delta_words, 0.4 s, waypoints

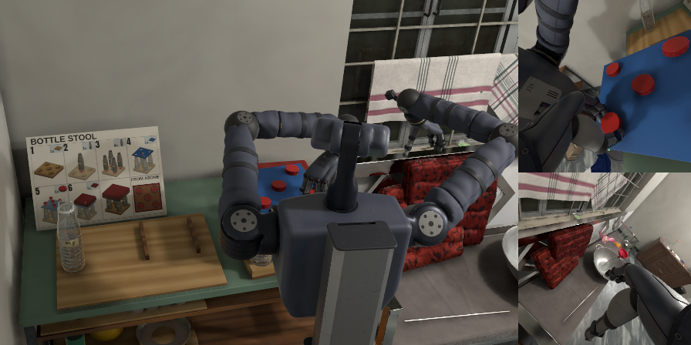R 560 951 1702, 0 100 0, 86 0 51, 96, tips 15 -12 123, 21 106 124, 4 106 125, -12 107 122, -28 104 102. L 210 1007 1496, 0 100 0, 69 -1 72, 30, tips 33 -22 123, 21 -70 124, 6 -63 123, -10 -43 56, -22 -42 51. Base. Camera 1255, 3 53 85, 100 -5 0

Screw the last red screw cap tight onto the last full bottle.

R left 2 down 1 away 3 tipaway 0t500500500i500500500m500500500r500500500 L left 5 down 12 away 4 tipnear 1 cw 16 close 19t488467490i501516496m500509496r500500500l501501501 B500500500
